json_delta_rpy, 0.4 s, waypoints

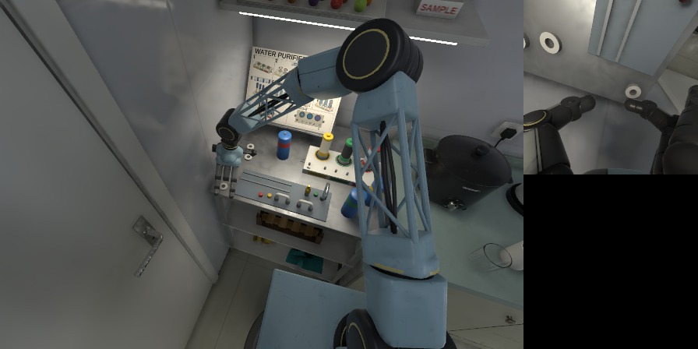R 568 517 871, 6 19 -98, -98 -19 -10, 45, tips 0 -36 160, 30 125 157, 0 32 160, -30 119 162. Base. Camera 11 223 1674, 57 15 -81, 25 -97 0

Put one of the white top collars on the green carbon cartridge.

{"arm": {"position": {"x": -30.5, "y": 6.6, "z": -8.0}, "rotation": {"roll": 0.0, "pitch": 3.4, "yaw": -3.8}, "thumb": {"thumb_x": 0.0, "thumb_y": 2.3, "thumb_z": -1.8}, "index": {"index_x": 0.0, "index_y": 0.2, "index_z": 0.7}, "middle": {"middle_x": 0.0, "middle_y": 0.0, "middle_z": -1.0}, "ring": {"ring_x": 0.0, "ring_y": 6.0, "ring_z": -5.0}}, "base": {"forward": 0.2, "left": 0.0, "turn_left": 0.0}}
